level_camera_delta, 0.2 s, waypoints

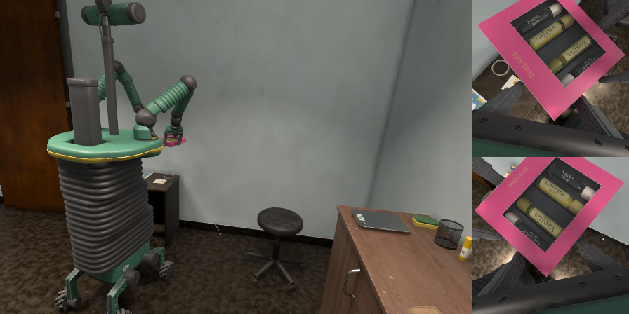R -425 536 1930, -22 91 36, 85 -1 53, 95. L -550 536 1976, 41 90 13, 30 0 -95, 97. Base. Camera 1453, 2 30 95, 100 -6 0

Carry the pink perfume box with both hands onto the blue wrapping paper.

R495498501501498501499 L505499496500502499498 B512555529
